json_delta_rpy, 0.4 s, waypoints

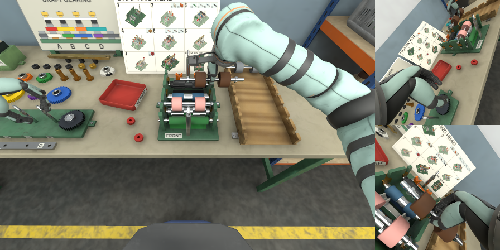R 581 -75 151, -1 -1 -100, 100 1 -1, 6, tips 13 30 104, 18 48 106, 4 49 105. L 412 347 191, 0 0 -100, -91 42 0, 27, tips 13 -20 104, 18 -59 105, 3 -59 106. Base. Head 0 42. Camera 198 1 460, 56 0 -83, 0 -100 0

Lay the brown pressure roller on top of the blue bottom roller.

{"right": {"position": {"x": 23.0, "y": 72.8, "z": -18.1}, "rotation": {"roll": 0.4, "pitch": -0.3, "yaw": 0.1}, "grip": 0.00, "thumb": {"thumb_x": 1.7, "thumb_y": 15.0, "thumb_z": -5.0}, "index": {"index_x": -1.1, "index_y": -11.2, "index_z": -4.5}, "middle": {"middle_x": -0.7, "middle_y": -5.2, "middle_z": -3.1}}, "left": {"position": {"x": 0.0, "y": 0.8, "z": -0.4}, "rotation": {"roll": -0.1, "pitch": 0.0, "yaw": 0.0}, "thumb": {"thumb_x": 0.2, "thumb_y": -0.1, "thumb_z": 0.0}, "index": {"index_x": 0.0, "index_y": -0.6, "index_z": -0.1}}, "head": {"pan": -0.1, "tilt": -0.1}}
